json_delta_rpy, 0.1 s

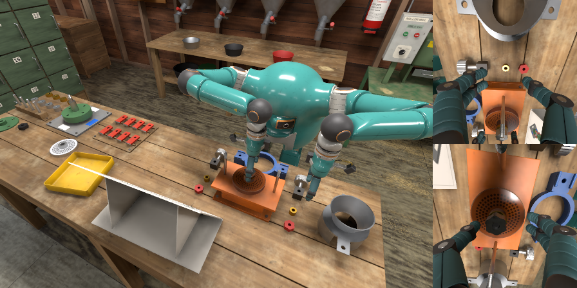R 480 -4 140, 0 -1 -100, -98 -17 1, 80, tips 0 -51 145, 12 46 148, -12 45 147. L 494 199 156, 0 0 -100, 100 0 0, 59, tips 0 39 145, 12 -38 147, -12 -37 147. Base. Camera 1025 134 726, -68 -34 -66, -44 90 -1

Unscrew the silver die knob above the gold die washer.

{"right": {"position": {"x": -3.4, "y": 1.3, "z": 0.3}, "rotation": {"roll": 0.0, "pitch": -0.1, "yaw": -2.2}, "grip": 0.79}, "left": {"grip": 0.48}}
